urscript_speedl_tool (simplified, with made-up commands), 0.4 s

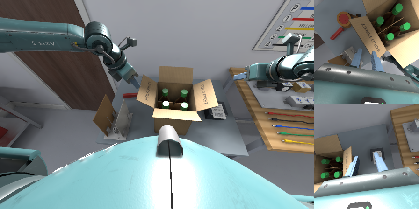R 339 286 353, 0 74 67, 100 1 0, 44. L -95 323 362, 27 93 24, 64 2 -77, 28. Base. Head 5 52. Camera 683, 0 79 61, 100 0 0

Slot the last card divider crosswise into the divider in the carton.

right: speedl(in_tool([0.000, 0.000, 0.000, 0.00, 0.00, 0.00]), a=5)
right: rq_move(153)
left: speedl(in_tool([-0.149, -0.104, -0.009, 0.24, -0.01, -0.66]), a=5)
left: rq_move(190)
set_base([0.000, 0.000, 0.000])
set_head([0.00, 0.00])
